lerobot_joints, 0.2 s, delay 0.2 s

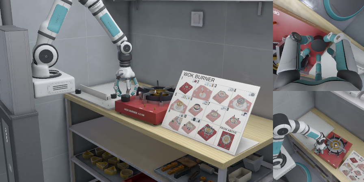R joints 14 18 128 0 34 -88, 456 -100 117, 0 0 -100, 28 96 0, 57, tips 0 -37 146, 35 -11 147, 22 30 147, -21 30 146, -35 -11 146. Torso joints 688. Base. Camera -443 -1584 626, 53 80 -28, 84 -55 -1
{"j1.pos": 14.2, "j2.pos": 17.7, "j3.pos": 127.6, "j4.pos": -0.2, "j5.pos": 34.5, "j6.pos": -88.0, "grip.pos": 36, "thumb_x.pos": 0.0, "thumb_y.pos": -36.8, "thumb_z.pos": 146.2, "index_x.pos": 35.1, "index_y.pos": -11.3, "index_z.pos": 146.8, "middle_x.pos": 21.5, "middle_y.pos": 29.7, "middle_z.pos": 146.8, "ring_x.pos": -21.3, "ring_y.pos": 30.0, "ring_z.pos": 146.4, "little_x.pos": -35.0, "little_y.pos": -11.3, "little_z.pos": 146.5, "t1.pos": 687.7, "forward.pos": 0.0, "left.pos": 0.0, "turn_left.pos": 0.0}

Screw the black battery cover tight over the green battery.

{"j1.pos": 14.1, "j2.pos": 18.4, "j3.pos": 127.6, "j4.pos": -0.2, "j5.pos": 34.0, "j6.pos": -135.7, "grip.pos": 36, "thumb_x.pos": 0.0, "thumb_y.pos": -36.5, "thumb_z.pos": 146.2, "index_x.pos": 34.4, "index_y.pos": -11.5, "index_z.pos": 146.7, "middle_x.pos": 21.6, "middle_y.pos": 29.9, "middle_z.pos": 146.9, "ring_x.pos": -21.6, "ring_y.pos": 30.1, "ring_z.pos": 146.5, "little_x.pos": -35.1, "little_y.pos": -11.4, "little_z.pos": 146.4, "t1.pos": 687.6, "forward.pos": -0.1, "left.pos": 0.0, "turn_left.pos": 0.0}
